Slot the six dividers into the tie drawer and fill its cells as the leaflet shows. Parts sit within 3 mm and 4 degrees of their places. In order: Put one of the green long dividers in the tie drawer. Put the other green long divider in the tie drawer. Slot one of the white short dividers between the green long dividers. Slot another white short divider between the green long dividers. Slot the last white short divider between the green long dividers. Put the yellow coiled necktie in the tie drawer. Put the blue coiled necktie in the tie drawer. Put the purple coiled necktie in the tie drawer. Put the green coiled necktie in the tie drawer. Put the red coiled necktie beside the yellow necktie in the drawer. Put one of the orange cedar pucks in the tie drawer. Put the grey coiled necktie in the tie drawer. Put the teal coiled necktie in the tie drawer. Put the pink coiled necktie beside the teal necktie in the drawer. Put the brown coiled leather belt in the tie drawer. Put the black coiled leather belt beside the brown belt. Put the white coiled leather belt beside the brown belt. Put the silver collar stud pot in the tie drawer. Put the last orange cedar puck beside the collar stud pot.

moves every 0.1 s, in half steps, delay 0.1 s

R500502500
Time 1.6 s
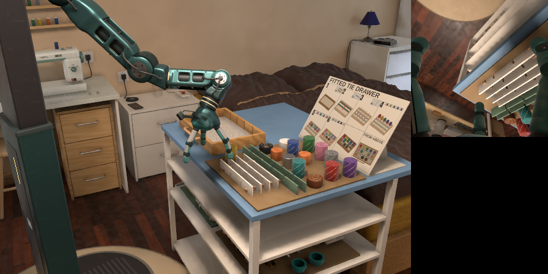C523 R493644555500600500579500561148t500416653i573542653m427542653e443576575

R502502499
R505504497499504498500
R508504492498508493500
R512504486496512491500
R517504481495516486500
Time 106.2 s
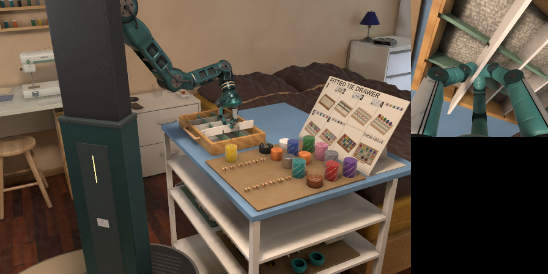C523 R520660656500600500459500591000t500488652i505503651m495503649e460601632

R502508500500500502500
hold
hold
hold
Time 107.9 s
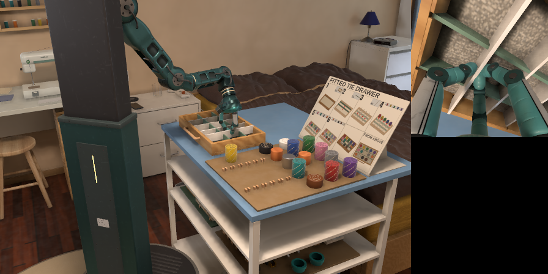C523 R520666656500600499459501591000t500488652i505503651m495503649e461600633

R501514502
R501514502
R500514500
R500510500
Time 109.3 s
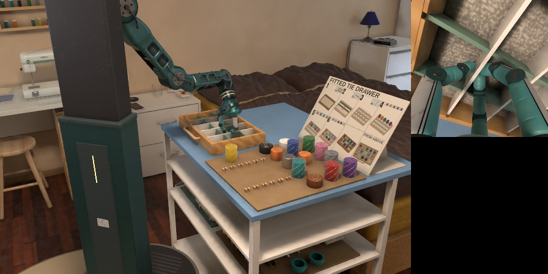C523 R520670656500600499459501591006t500485653i508504652m492504649e462600633

hold
R502488500
R502462500
R500458500
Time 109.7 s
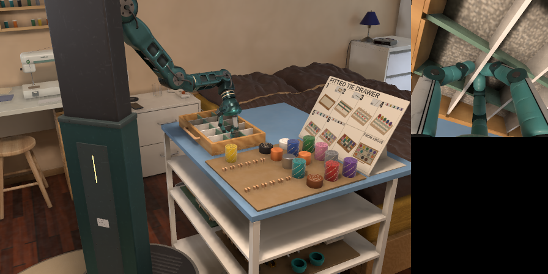C523 R520669656500600499459501591007t500484652i508505651m492505649e461600633

R498480500i502501500m499500501
R498498500500500500500t500501500i505503500m497502502
Ri505503501m496502503
Rm496502502
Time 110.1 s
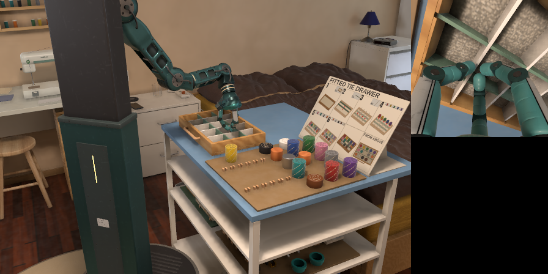C523 R520663656501600499459501591009t500484652i510506651m491505650e460601632

R501498486496492499500t500494501i507504501m492505502
R501490461491480496500t500488501i511506501m488507501
R500484432486466490500t500484500i514508500m485509500
R500476407480452487500t500483500i516509500m484509500
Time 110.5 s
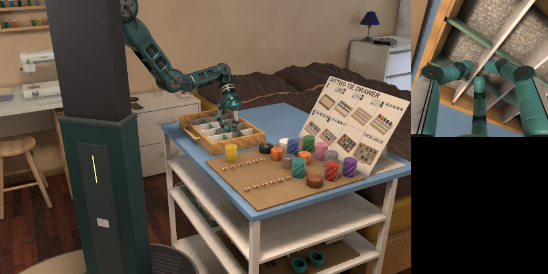C523 R520662653502600496453504588025t500479653i517510652m483510652e458603630

R500472389479444483500t500485500i514508500m486508500
R499472378478438478500
R499474378479438474500i505503500
R498480382484442473500
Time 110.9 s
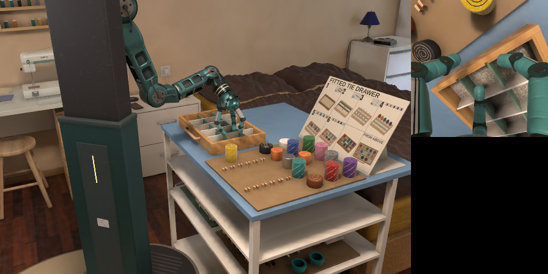C523 R521655630518597486424522561063t500460653i534520653m466520652e441613614

R499492403487452476500
R498508430492464482500
R500516459495478488500
hold
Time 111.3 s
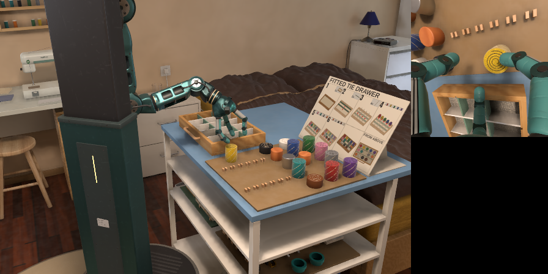C523 R521653609538592488413540529067t500458653i536521653m464521652e421616602

R500506498
hold
hold
R499514498
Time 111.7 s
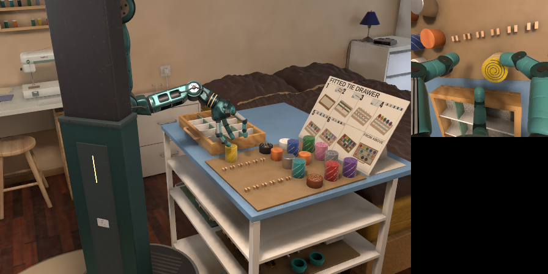C523 R521654607540591488413542525067t500458653i536521653m464521652e419615602

R499526496502500499500
R499532498
R498534500
R500526500
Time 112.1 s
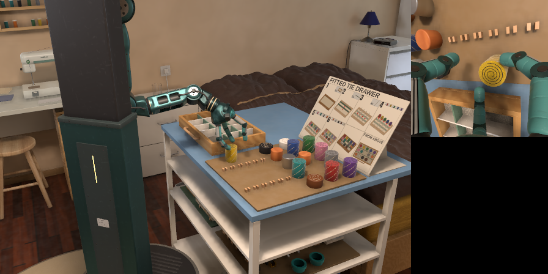C523 R521658606541591489413542525067t500458653i536521653m464521652e418615602

R500516500
R500508500
hold
hold
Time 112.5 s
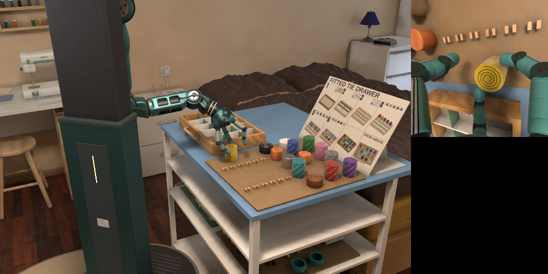C523 R521661606541591489413542525067t500458653i536521653m464521652e418615602

R501504502t500506500i495497500m505497500
R501504502498502501500t500512500i490494500m509495500
Rt500503499i496498499m504498499
R502502500500500500500t500507497i490494497m510494497
R500504500t500511496i484491494m516491494
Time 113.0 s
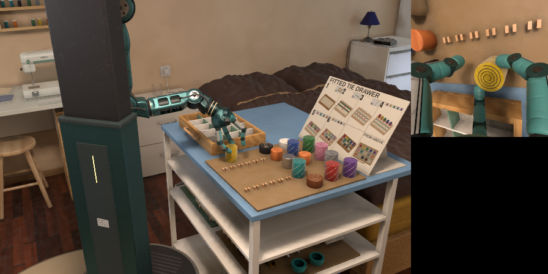C523 R521662606540591488413542526054t500466652i531518652m469518652e418615602

R500504500t500514496i481489493m519489493
R500502500t500508497
R500496502t500503499
R501476506
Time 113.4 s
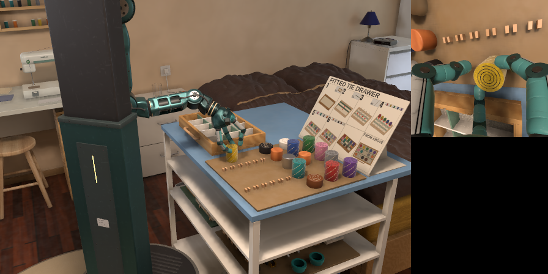C523 R521662606541591488413542525043t500479648i529517652m471517652e418615602

R500454516
R501438539500498500500
R503430564500496500500
R505428583500496500500
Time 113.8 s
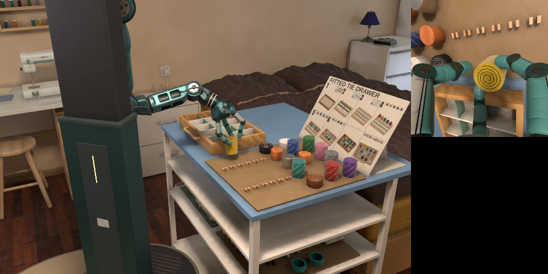C523 R521653611541591488413542525043t500479648i529517652m471517652e419615602

R502430593500496502500
R503430597500494502500
R503430597500494500500
R503430597502494500500
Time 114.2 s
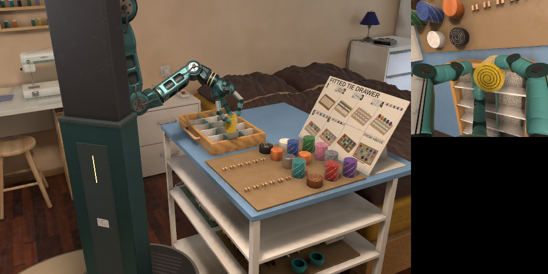C523 R522635632541590489412543521043t500479648i529517652m471517652e432615610

R503432599
R503432599500496502500
R503432597500494502500
R505430600502494500500
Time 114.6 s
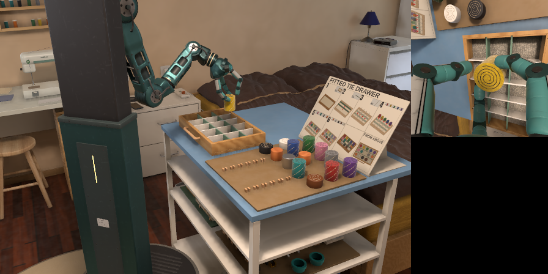C523 R522621651541591491411542519043t500479648i529517652m471517652e441611621

R503432597500494500500
R503432597500494500500
R503430597
R503430599502496500500
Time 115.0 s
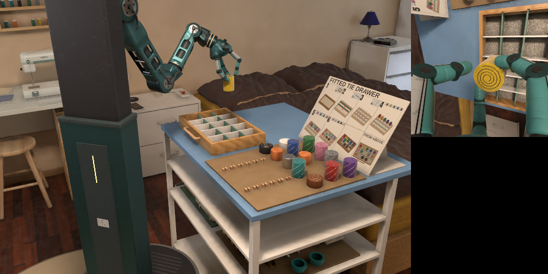C523 R523606673542591492411542515043t500479648i529517652m471517652e450603638

R503434599502494500500
R502442593500494500500
R503452583500494500500
R501474566
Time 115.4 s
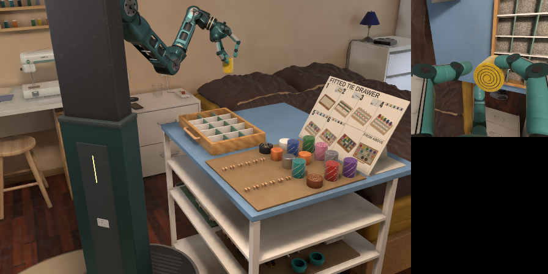C523 R523591694541591494410542512043t500479648i529517652m471517652e456589656

R501494548
R500504525502498499500
R500502508
hold
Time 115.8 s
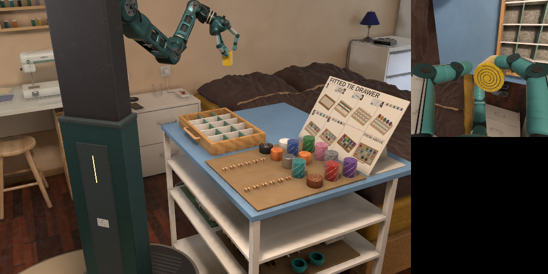C523 R523588705542591495410542510043t500479648i529517652m471517652e456582662

hold
hold
R500504500
R500508500
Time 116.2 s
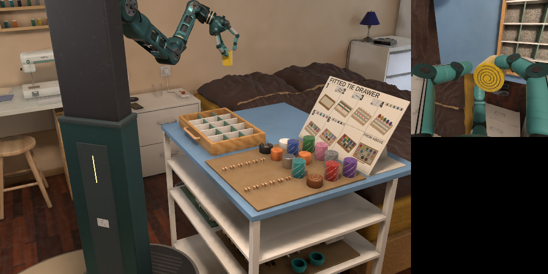C523 R523588705542591495410542510043t500479648i529517652m471517652e456582662

R500516500e503508505
R500526500e503520505
R500534500e503528505
R500542500e501534502
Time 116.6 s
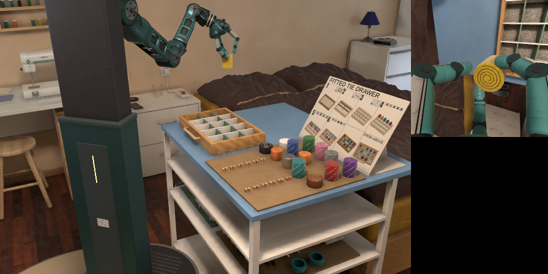C523 R523592705542591495410542510043t500479648i529517652m471517652e456585662

R500552500e500540500
R500550500e501538502
R500546500e501536502
R500540500e503534505
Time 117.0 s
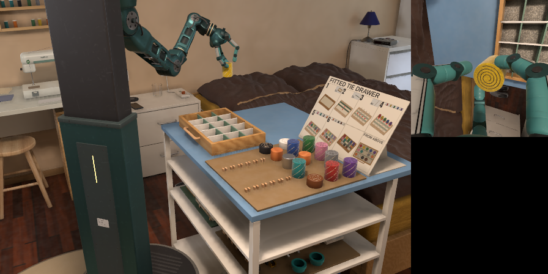C523 R523602705542591495410542510043t500479648i529517652m471517652e456594661

R500540500e503534505
R500542500e503534505
R500540500e503534505
R500542500e503536505
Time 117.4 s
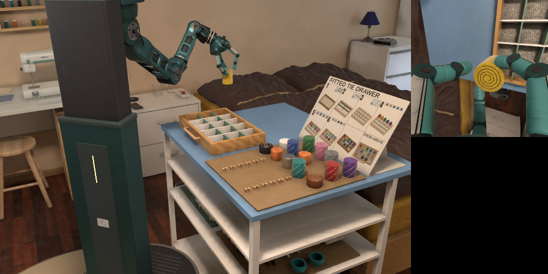C523 R523611705542591495410542510043t500479648i529517652m471517652e456603661

R500544500e501538504
R500544500e501536504
R500540500e503534505
R500542500e503536505
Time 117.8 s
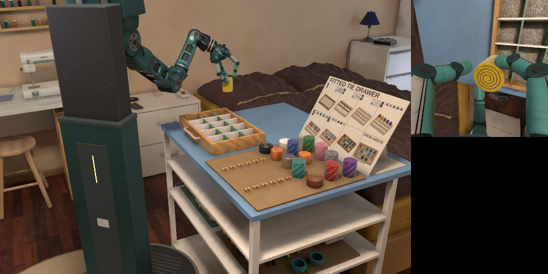C523 R523621705542591495410542510043t500479648i529517652m471517652e456614661

R500544500e501538504
R500546500e501538502
R500544500e501536502
R500540500e503534505
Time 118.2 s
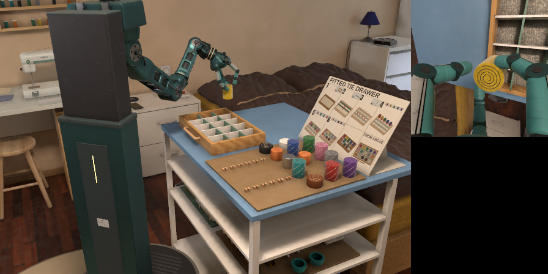C523 R523629705542591495410542510043t500479648i529517652m471517652e456621661

R500540500e503536505
R500546500e501538504
R500544500e501538502
R500544500e501536504
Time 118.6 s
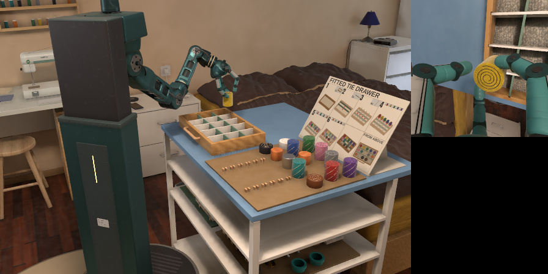C523 R523638705542591495410542510043t500479648i529517652m471517652e456630661

R500542500e501536504
R498538500e503534505
R500530500e504530507
R500520500e504518507
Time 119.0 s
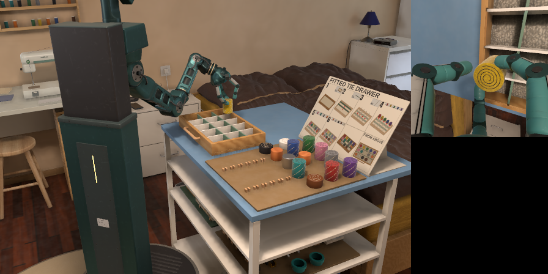C523 R523646705542591495410542510043t500479648i529517652m471517652e456639661

hold
hold
hold
hold
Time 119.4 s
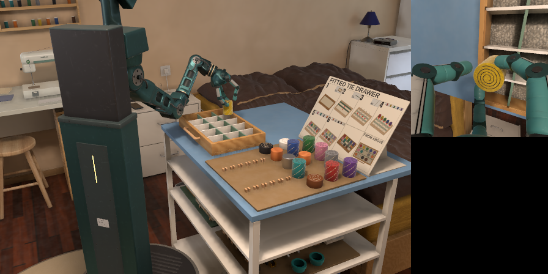C523 R523647705542591495410542510043t500479648i529517652m471517652e456642662

hold
R498516500500500502500
R498530500499500504500
R500542500
R500548500
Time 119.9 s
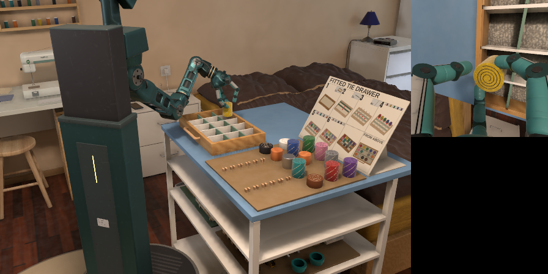C523 R523651704541591495409541510043t500479648i529517652m471517652e456643661

R500546500
R500536500
R500522500
R500514500
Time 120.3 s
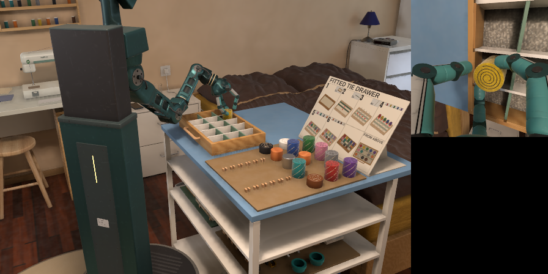C523 R523660704540591495409541510043t500479648i529517652m471517652e454647658

hold
hold
Ri483490493
R500504500t500495502i488493496m512493496
Rt500486503i499499499m501499499
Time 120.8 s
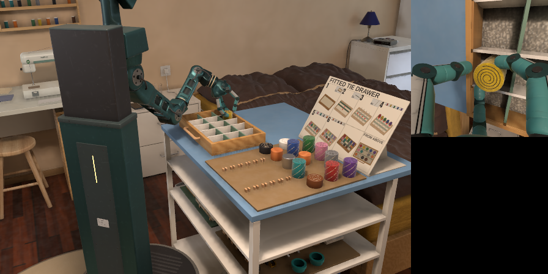C523 R523661705540591495409541510043t500479648i529517652m471517652e454647658

Rt500481504i506503501m494503501
Rt500485503i507504501m493504501
Ri507504501m493504501
Ri503502500m497502500
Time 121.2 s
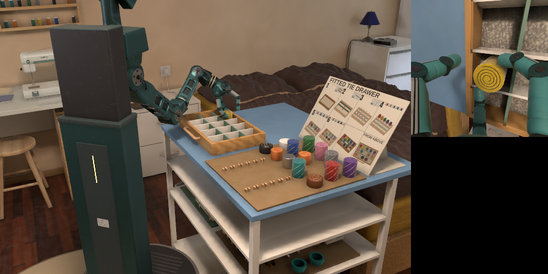C523 R523661704540591495409541510064t500460652i535520653m465520652e454647658

hold
R500498500m501500500
R500476500
R505452495500502500500
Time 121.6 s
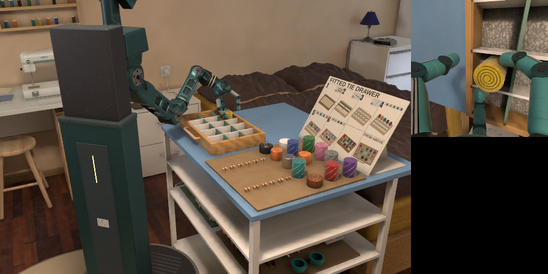C523 R523660704540591495409541510067t500459653i536521653m463521652e454647658

R525446465500506500500
R546458431500512500500
R561476408500516500500
R568490397500516500500
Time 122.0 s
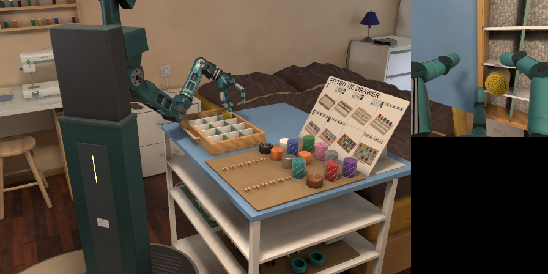C523 R530650695540591493410541515067t500459653i536521653m464521652e459644658

R571500396498516500500
R571502396499518498500
R569502395500518498500
R569502395500518500500
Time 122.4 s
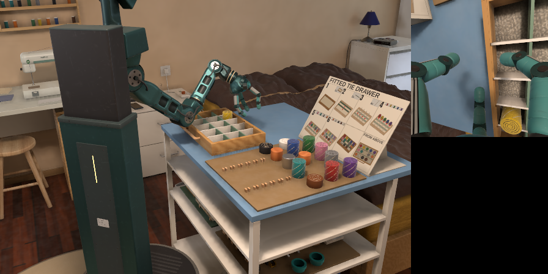C523 R547649669539591487413541528067t500459653i536521653m464521652e470646646

R569502395498518500500
R571502396499518498500
R571502396500516498500
R569502395500518498500
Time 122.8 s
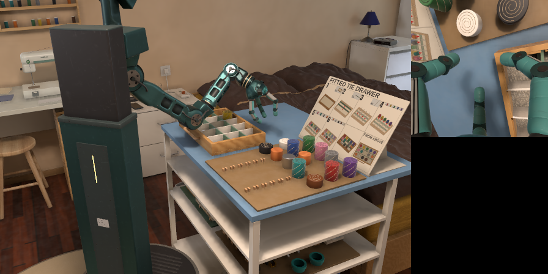C523 R562649646537591482418541539067t500459653i536521653m464521652e480644636

R569502395500518498500
R568504397499516498500
R565510402498516500500
R558516415500514500500
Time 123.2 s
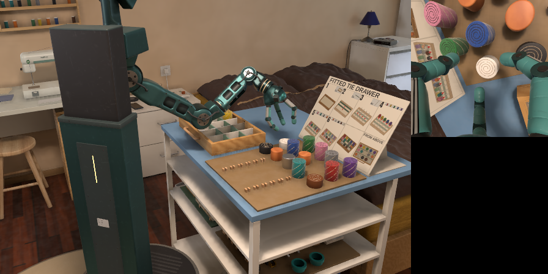C523 R577650624535591477424542549067t500459653i536521653m464521652e489638626

R542524438500510498500
R526528459500506498500
R512520482499504498500
R503508497
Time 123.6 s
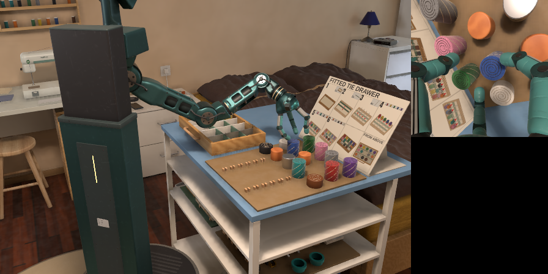C523 R583654614533591475426541554067t500459653i536521653m464521652e492636622

hold
hold
hold
hold
R500514500
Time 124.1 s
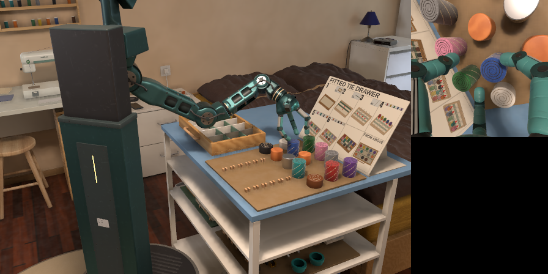C523 R583654614534591475427542554067t500459653i536521653m464521652e492636622

R500524498
R500532498
R500532498502498500500
R500524500
